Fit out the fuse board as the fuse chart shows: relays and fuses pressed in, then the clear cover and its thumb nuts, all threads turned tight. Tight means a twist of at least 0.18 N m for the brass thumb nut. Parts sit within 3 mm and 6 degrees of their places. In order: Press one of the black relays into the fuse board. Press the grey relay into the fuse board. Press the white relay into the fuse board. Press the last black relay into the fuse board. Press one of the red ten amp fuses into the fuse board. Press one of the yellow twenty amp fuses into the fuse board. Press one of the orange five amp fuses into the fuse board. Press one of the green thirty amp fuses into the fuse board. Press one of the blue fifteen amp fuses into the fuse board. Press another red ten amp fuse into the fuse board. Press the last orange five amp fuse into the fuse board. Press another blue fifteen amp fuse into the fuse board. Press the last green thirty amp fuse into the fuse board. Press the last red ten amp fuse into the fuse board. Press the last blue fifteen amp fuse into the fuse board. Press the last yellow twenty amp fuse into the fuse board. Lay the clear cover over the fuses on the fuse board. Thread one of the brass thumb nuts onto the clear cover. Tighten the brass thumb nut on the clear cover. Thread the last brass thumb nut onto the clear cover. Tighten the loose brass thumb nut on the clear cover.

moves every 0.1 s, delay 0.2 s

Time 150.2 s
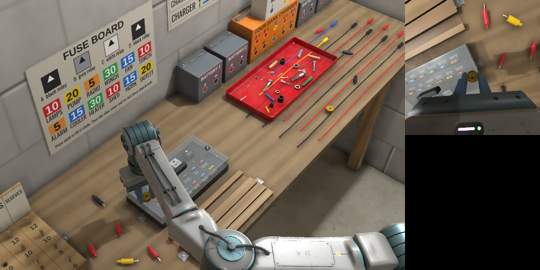C546 R463770450500600501409500459024e512722378

R501500498499556500500
R501500498499557500500e500502500
R500501498499557500500
R500501498499556500500e500502500
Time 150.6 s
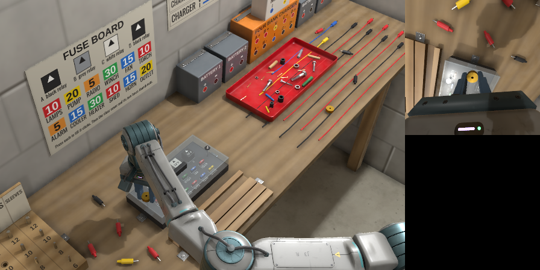C546 R464770450500600501408500540024e512723378

R500501498499556500500
R500501499500556500500e500503499
R499501499500557500500
R499501499500557500500e500503500
